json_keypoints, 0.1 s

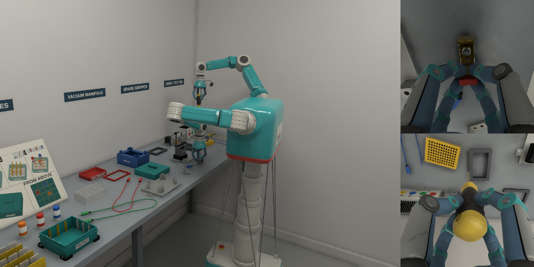R 470 -257 1212, 1 -1 -100, 75 66 0, 23, tips 0 -15 123, 20 0 122, 0 21 122, -18 0 122. L 330 48 887, -1 -3 -100, -83 -56 2, 12, tips 0 12 123, 11 0 122, 0 -13 123, -14 0 123. Base. Camera -329 1670 1549, 36 -89 -27, -92 -39 4
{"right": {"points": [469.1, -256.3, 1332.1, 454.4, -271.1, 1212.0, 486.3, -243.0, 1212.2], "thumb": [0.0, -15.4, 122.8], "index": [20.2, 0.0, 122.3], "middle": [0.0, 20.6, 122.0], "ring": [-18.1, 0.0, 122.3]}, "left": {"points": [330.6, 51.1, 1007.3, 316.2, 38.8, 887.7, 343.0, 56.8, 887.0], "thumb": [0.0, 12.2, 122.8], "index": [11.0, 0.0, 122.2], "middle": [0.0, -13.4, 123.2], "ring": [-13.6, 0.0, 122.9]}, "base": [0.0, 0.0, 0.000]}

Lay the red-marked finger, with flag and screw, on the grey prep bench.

{"right": {"points": [469.2, -256.4, 1332.3, 460.2, -266.1, 1212.2, 480.8, -248.0, 1212.3], "thumb": [2.0, 14.7, 101.8], "index": [-22.6, 0.0, 82.4], "middle": [6.0, -20.4, 88.0], "ring": [16.9, 0.0, 95.3]}, "left": {"points": [330.8, 51.2, 1007.3, 314.3, 37.5, 887.7, 345.2, 58.3, 886.9], "thumb": [0.0, 15.2, 123.1], "index": [13.9, 0.0, 122.4], "middle": [0.0, -16.6, 123.4], "ring": [-16.9, 0.0, 123.2]}}
